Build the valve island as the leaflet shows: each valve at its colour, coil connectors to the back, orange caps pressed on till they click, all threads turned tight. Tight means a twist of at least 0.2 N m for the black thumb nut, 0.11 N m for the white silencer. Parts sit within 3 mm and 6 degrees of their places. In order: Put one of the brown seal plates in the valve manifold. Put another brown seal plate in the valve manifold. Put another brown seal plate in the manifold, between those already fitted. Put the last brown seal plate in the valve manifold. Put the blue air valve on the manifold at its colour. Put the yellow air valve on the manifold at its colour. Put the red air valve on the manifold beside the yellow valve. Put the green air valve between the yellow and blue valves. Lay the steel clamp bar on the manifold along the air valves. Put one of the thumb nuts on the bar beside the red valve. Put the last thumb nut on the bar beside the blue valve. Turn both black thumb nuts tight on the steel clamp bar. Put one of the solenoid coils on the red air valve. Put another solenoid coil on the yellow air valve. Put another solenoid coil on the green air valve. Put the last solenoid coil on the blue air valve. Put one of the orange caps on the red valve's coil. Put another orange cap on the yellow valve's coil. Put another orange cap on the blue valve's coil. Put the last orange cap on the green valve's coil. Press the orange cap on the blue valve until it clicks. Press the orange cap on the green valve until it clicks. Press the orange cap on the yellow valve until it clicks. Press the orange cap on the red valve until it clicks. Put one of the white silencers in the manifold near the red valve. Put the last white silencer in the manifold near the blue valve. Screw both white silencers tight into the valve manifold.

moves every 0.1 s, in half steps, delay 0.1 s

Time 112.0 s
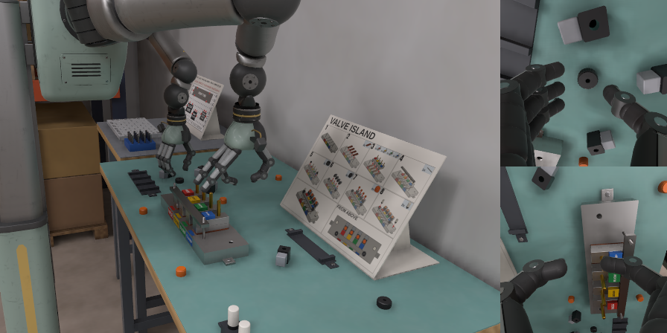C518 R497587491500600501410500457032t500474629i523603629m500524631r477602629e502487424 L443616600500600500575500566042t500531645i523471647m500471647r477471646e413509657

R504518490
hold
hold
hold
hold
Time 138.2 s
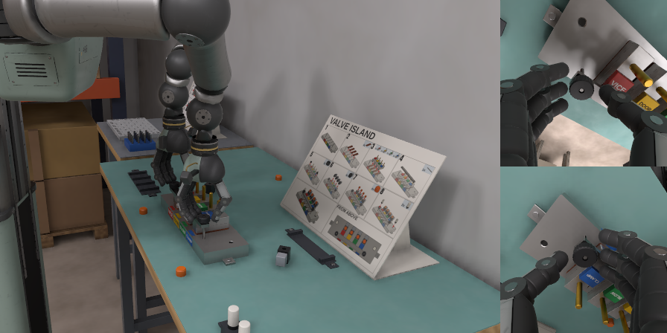C518 R474605491500600500402500517035t500473645i523525646m500526647r477525647e476495427 L450605542500600499590500457034t500526645i523476646m500475647r477476646e469493601

R497498503500380500500 L498498501502382499500
R499498503500382500500 L498498501500382500500
R496498501500382500500 L496498501499382498500e497516514
R496498501500382500500e501500502 L497500503499382498500
R496498501499384498500 L496500501500384500500
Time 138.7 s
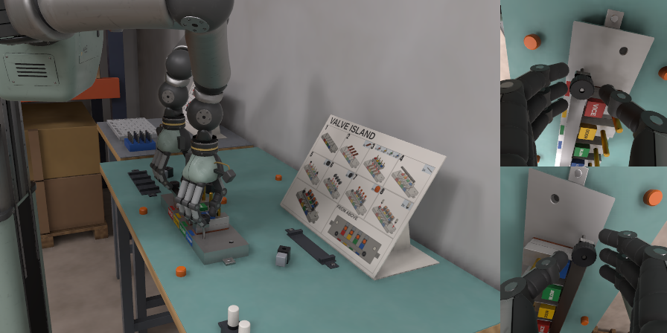C518 R474605491500600500442500419034t500473645i523525646m500525647r477525647e477490430 L450605543500600500578500562034t500526645i523476646m500475647r477475646e468499604

R496500500501384497500 L496498501500384500500e495518509
R498496501502382499500e499498496 L496498500500384500500
R496498500500382500500 L496500500500382500500
R496500500500382500500e501500504 L496500500500384500500e501504502
R497498499499382498500e499508496 L498498501500384500500e501480493
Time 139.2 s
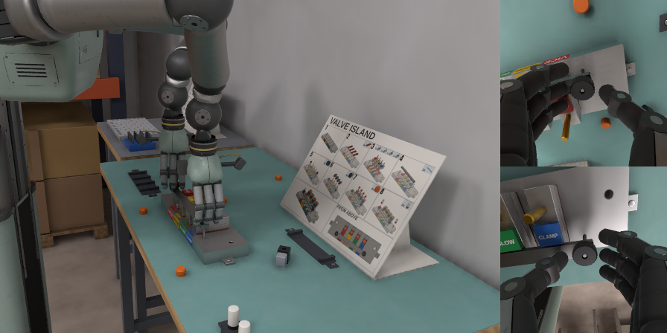C518 R474605491500600501548501412034t500473645i523525646m500525647r477525647e477490430 L450605543500600500479500598034t500526645i523476646m500475647r477475646e467504607

R497498499499384498500 L497498499500384500500
R495498498500390500500 L495498498500390500500
R498498501500430500500 L496500500500432500500
L499500503500476500500
hold
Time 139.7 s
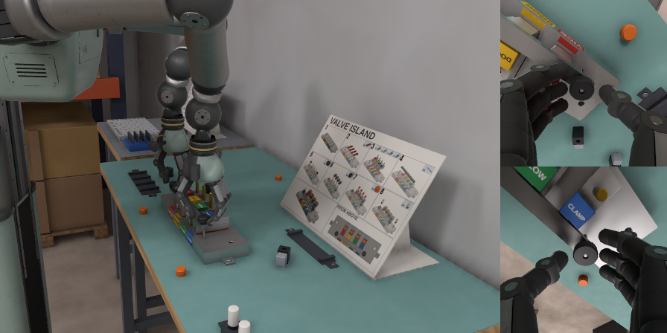C518 R473605491500600500598500479034t500473645i523525646m500525647r477525647e477489431 L449605542500600500413500549034t500526645i523476646m500475647r477475646e467504607

hold
Rt500501500i500499500m500498500r500498500 L497498499t500499500i500501500m500502500r500501500
Rt500505500i500495500m500494500r500495500 L497498499501502497500t500495500i500504500m500505500r500505500
R496498501500502500500t500508500i500492500m500491500r500491500 L497498499502504499500t500492500i500508500m500508500r500508500
R496498500500504500500t500511500i500489500m500489500r500489500 L498500501500506500500t500490500i500510500m500510500r500510500
R496498500500510500500t500503500i500499500m500498499r500499500 L498500501500510500500t500497500i500501500m500500499r500501500
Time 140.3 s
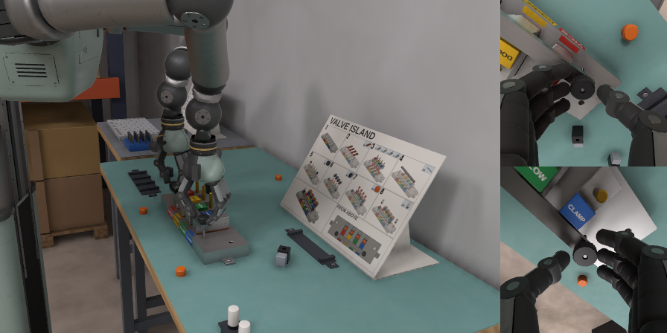C518 R473605491500600500598500478027t500477645i523521647m500522647r477520647e477489431 L450605542500600500413500549027t500523645i523479646m500478647r477479646e467504606

R496500501500522500500t500501499m500497498r500501499 L496500501500522500500t500498499m500501499e501492497
R498500501500560500500t500504497i500501499m500494497r500501499 L498500501500558500500t500494497i500498499m500504498r500499499
R498498501500596500500t500507496i500498498m500492497r500498498 L498498501500594500500t500492497i500501499m500506498r500502499
R498498501500612500500t500507497r500498499 L499498503500612500500t500493497i500502499e501484497
R498498501500616500500t500508497i500496499m500490497r500496499 L500498500500616500500t500492497i500504499m500509498r500504499
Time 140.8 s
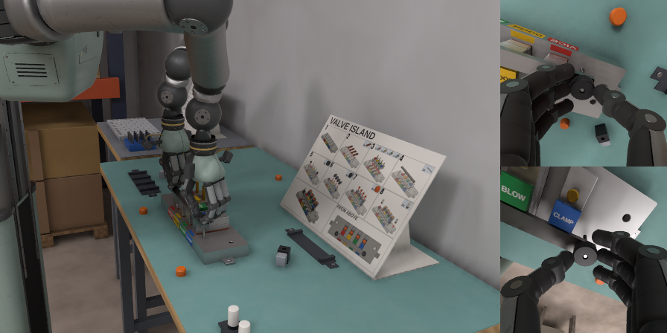C518 R473605491500600501579500438023t500481644i523517646m500522647r477517646e477492429 L450605543500600500442500581023t500520644i523482645m500479647r477482646e468502605

R500498500500618500500t500507498 L500498500500618500500i500503500e504478494
R500498500500616500500 L500498500500616500500
R499498498500614500500e499514496 L500498500500614500500i500501500
R499498498500616500500t500508498 L499500498501616502500t500492498i500501500e504480488
R499498498501616502500m500491498 L499498498501616502500m500510498r500501500
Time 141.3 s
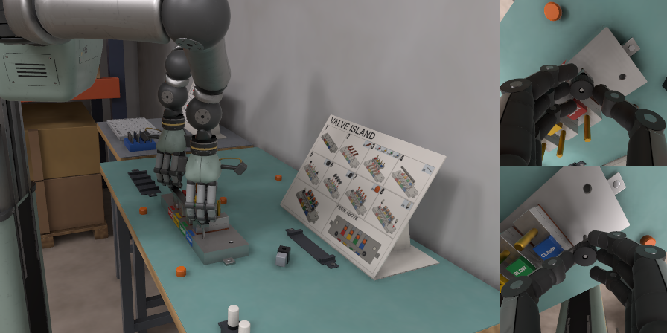C518 R474605491500600501482501402023t500481644i523514645m500521647r477513645e476497427 L450605543501600500546500589023t500519644i523485645m500478647r477486645e468497604

R499500498501618502500 L499500498500616500500
R497500497498616501500m500490497 L497500499500614500500i500501500m500511497r500501500e502482488
R497498497498614501500 L497498499500614500500
R497498497500614500500e496512491 L497500499500616500500
R497498497500616500500 L497500499500616500500
